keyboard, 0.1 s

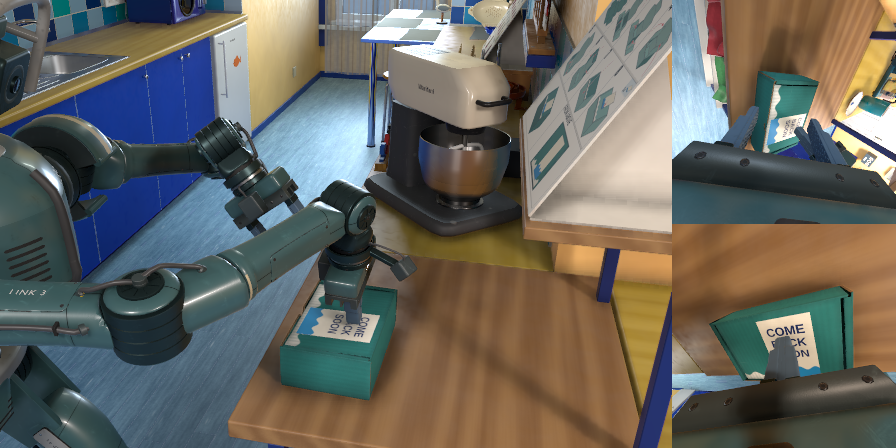R 32 566 885, 7 96 26, -29 27 -92, 0. L -61 510 1006, 59 79 -18, 76 -61 -23, 69. Base. Camera 658, 0 42 91, 100 -1 0

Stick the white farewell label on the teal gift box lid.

R> f3 L> d10 r3 w19 i1 j3 z8
